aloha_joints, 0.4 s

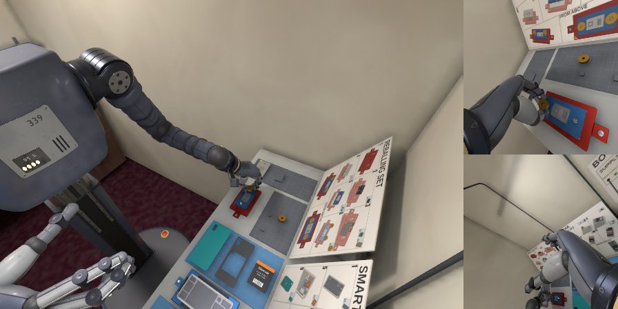R joints 20 41 -18 141 -126 43 -78, 430 -47 470, 3 100 0, 100 -3 -9, 96, tips 15 -12 123, 21 106 124, 4 106 125, -13 107 122, -28 104 102. L joints -13 23 3 113 -8 -80 59, 405 407 44, 1 1 -100, -60 -80 -1, 19, tips 16 -29 124, 24 -63 126, 6 -63 125, -10 -43 56, -22 -42 51. Torso joints 807. Camera 669 -42 739, -43 57 -70, 82 56 -5
[-0.227, 0.405, 0.059, 1.976, -0.145, -1.395, 1.036, 0.19, 0.016, -0.029, 0.124, 0.024, -0.063, 0.126, 0.006, -0.063, 0.125, -0.010, -0.043, 0.056, -0.022, -0.042, 0.051, 0.356, 0.713, -0.312, 2.456, -2.200, 0.753, -1.368, 1.00, 0.015, -0.012, 0.123, 0.021, 0.106, 0.124, 0.004, 0.106, 0.125, -0.013, 0.107, 0.122, -0.028, 0.104, 0.102, 0.807]

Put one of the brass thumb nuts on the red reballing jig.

[-0.227, 0.406, 0.059, 1.975, -0.143, -1.393, 1.035, 0.29, 0.015, -0.024, 0.124, 0.024, -0.068, 0.126, 0.006, -0.068, 0.125, -0.010, -0.041, 0.056, -0.021, -0.041, 0.052, 0.357, 0.713, -0.313, 2.457, -2.201, 0.755, -1.367, 1.00, 0.015, -0.012, 0.123, 0.021, 0.106, 0.124, 0.004, 0.106, 0.125, -0.013, 0.107, 0.122, -0.028, 0.104, 0.102, 0.806]
